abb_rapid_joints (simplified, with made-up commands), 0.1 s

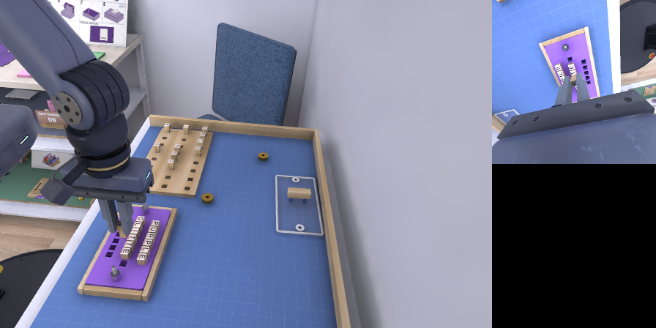R joints 18 43 92 0 46 -109, 479 -139 100, -1 0 -100, -100 0 1, 12. Torso joints 538. Base. Camera 689 -509 518, -4 80 -60, 100 8 5
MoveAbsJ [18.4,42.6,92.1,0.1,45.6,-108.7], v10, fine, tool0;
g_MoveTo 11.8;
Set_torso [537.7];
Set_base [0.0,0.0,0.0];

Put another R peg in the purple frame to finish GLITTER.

MoveAbsJ [21.3,45.3,90.0,0.0,45.0,-111.5], v300, fine, tool0;
g_MoveTo 0.0;
Set_base [-0.2,0.0,0.0];
